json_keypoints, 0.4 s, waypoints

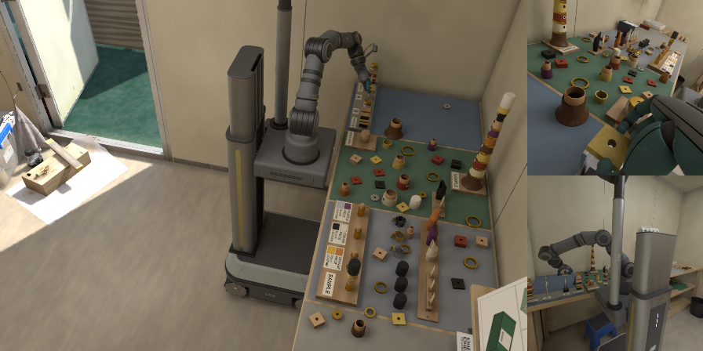R 279 368 135, 44 9 -89, 12 -99 -4, 20, tips 14 17 91, 14 62 92, 5 37 54. Base. Camera 263 -1418 1318, -17 69 -70, 97 25 1
{"arm": {"points": [226.0, 356.3, 242.6, 276.4, 387.4, 136.4, 281.3, 347.7, 134.6], "thumb": [14.1, 16.7, 90.5], "index": [13.6, 61.6, 91.9], "middle": [5.4, 37.2, 53.8]}, "base": [0.0, 0.0, 0.000]}

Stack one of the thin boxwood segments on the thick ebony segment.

{"arm": {"points": [225.9, 355.5, 224.7, 277.2, 379.3, 118.1, 280.3, 354.4, 117.0], "thumb": [14.1, 19.6, 89.7], "index": [14.6, 56.0, 89.9], "middle": [5.4, 37.2, 54.3]}, "base": [-0.1, 0.1, 0.000]}
